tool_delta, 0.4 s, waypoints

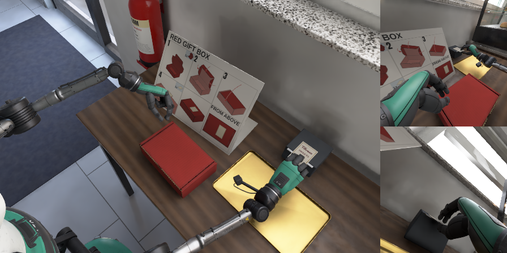R 324 844 442, 65 46 60, 34 -89 31, 6, tips 15 37 124, 24 58 125, 6 57 125, -10 40 66, -21 39 60. L -115 779 587, 22 78 -59, -94 0 -35, 4, tips 15 -37 124, 23 -57 125, 6 -56 125, -10 -40 66, -21 -39 59. Base. Camera 925, -3 82 57, 100 3 0

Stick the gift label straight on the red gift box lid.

R500500500500500500494t500506500i500494500m500494500r500500501l500500500 L500500500500500500501t500500500i500500500m500500500r500500500l500500500 B500500500
